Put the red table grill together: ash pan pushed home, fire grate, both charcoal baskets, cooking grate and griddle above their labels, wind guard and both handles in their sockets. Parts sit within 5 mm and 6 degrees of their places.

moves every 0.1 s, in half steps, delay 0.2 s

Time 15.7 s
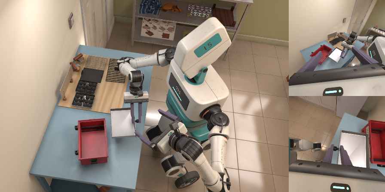C553 R517827445507586449401501487026e496811541 L525747402448549570569477568128e602777347

R521572446498496501500
R514554461
R508532477
R503514490
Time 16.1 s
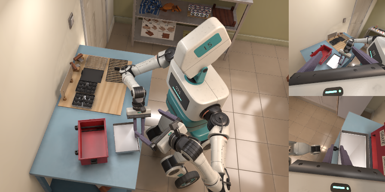C553 R523844433509586449401501484026e501820533 L525747401448549570569477568128e602776347

hold
hold
hold
hold
R489498498500500503500
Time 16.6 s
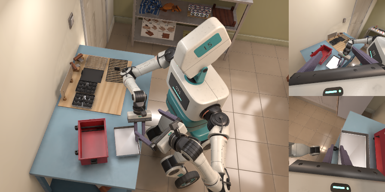C553 R523847431509585449401501485026e502823531 L525747402448549570569477568128e602777347

R476498497498500504500
R462496495498500504500
R455496493
R461496493
